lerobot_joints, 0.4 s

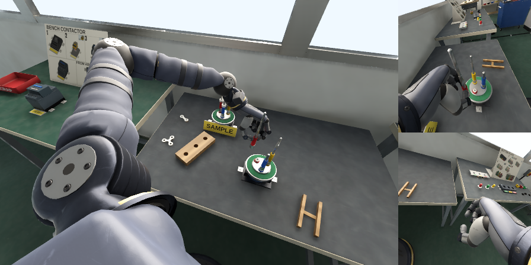R joints 26 132 -47 131 135 -20 -6, 360 -399 241, 0 26 -97, 100 0 0, 11, tips 17 28 106, 18 66 108, 6 43 74, -10 40 66, -21 39 59. L joints 104 66 -121 103 129 -37 -18, 496 225 154, -24 -35 -91, -79 61 -3, 3, tips 18 -34 106, 18 -57 108, 6 -45 63, -10 -42 56, -22 -41 51. Torso joints 672. Base. Head 50 47. Camera 102 60 604, 44 52 -73, 76 -65 0
{"right_j1.pos": 26.0, "right_j2.pos": 132.0, "right_j3.pos": -47.5, "right_j4.pos": 130.6, "right_j5.pos": 135.2, "right_j6.pos": -19.8, "right_j7.pos": -6.1, "right_grip.pos": 12, "right_thumb_x.pos": 16.7, "right_thumb_y.pos": 28.5, "right_thumb_z.pos": 105.8, "right_index_x.pos": 17.6, "right_index_y.pos": 65.7, "right_index_z.pos": 107.6, "right_middle_x.pos": 6.3, "right_middle_y.pos": 43.4, "right_middle_z.pos": 74.2, "right_ring_x.pos": -9.8, "right_ring_y.pos": 39.7, "right_ring_z.pos": 65.7, "right_little_x.pos": -21.3, "right_little_y.pos": 39.0, "right_little_z.pos": 59.2, "left_j1.pos": 104.2, "left_j2.pos": 66.5, "left_j3.pos": -120.7, "left_j4.pos": 103.2, "left_j5.pos": 128.9, "left_j6.pos": -36.9, "left_j7.pos": -17.7, "left_grip.pos": 3, "left_thumb_x.pos": 18.2, "left_thumb_y.pos": -33.6, "left_thumb_z.pos": 106.4, "left_index_x.pos": 18.3, "left_index_y.pos": -57.5, "left_index_z.pos": 108.4, "left_middle_x.pos": 6.4, "left_middle_y.pos": -45.0, "left_middle_z.pos": 63.1, "left_ring_x.pos": -10.0, "left_ring_y.pos": -42.3, "left_ring_z.pos": 56.2, "left_little_x.pos": -21.6, "left_little_y.pos": -41.5, "left_little_z.pos": 51.1, "t1.pos": 672.2, "forward.pos": 0.0, "left.pos": 0.0, "turn_left.pos": 0.0, "pan.pos": 49.6, "tilt.pos": 46.9}

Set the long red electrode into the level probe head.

{"right_j1.pos": 26.4, "right_j2.pos": 132.2, "right_j3.pos": -47.2, "right_j4.pos": 130.5, "right_j5.pos": 135.5, "right_j6.pos": -20.4, "right_j7.pos": -6.1, "right_grip.pos": 11, "right_thumb_x.pos": 16.9, "right_thumb_y.pos": 28.6, "right_thumb_z.pos": 105.8, "right_index_x.pos": 17.5, "right_index_y.pos": 66.0, "right_index_z.pos": 107.5, "right_middle_x.pos": 6.3, "right_middle_y.pos": 43.4, "right_middle_z.pos": 74.3, "right_ring_x.pos": -9.8, "right_ring_y.pos": 39.8, "right_ring_z.pos": 65.1, "right_little_x.pos": -21.1, "right_little_y.pos": 38.9, "right_little_z.pos": 59.2, "left_j1.pos": 108.9, "left_j2.pos": 66.1, "left_j3.pos": -126.6, "left_j4.pos": 113.0, "left_j5.pos": 100.5, "left_j6.pos": -25.0, "left_j7.pos": 22.0, "left_grip.pos": 0, "left_thumb_x.pos": 19.8, "left_thumb_y.pos": -49.4, "left_thumb_z.pos": 97.7, "left_index_x.pos": 22.3, "left_index_y.pos": -41.5, "left_index_z.pos": 97.4, "left_middle_x.pos": 6.4, "left_middle_y.pos": -44.2, "left_middle_z.pos": 63.8, "left_ring_x.pos": -10.5, "left_ring_y.pos": -41.7, "left_ring_z.pos": 56.7, "left_little_x.pos": -21.2, "left_little_y.pos": -41.5, "left_little_z.pos": 51.1, "t1.pos": 668.5, "forward.pos": 0.1, "left.pos": -0.1, "turn_left.pos": 0.0, "pan.pos": 49.5, "tilt.pos": 46.9}
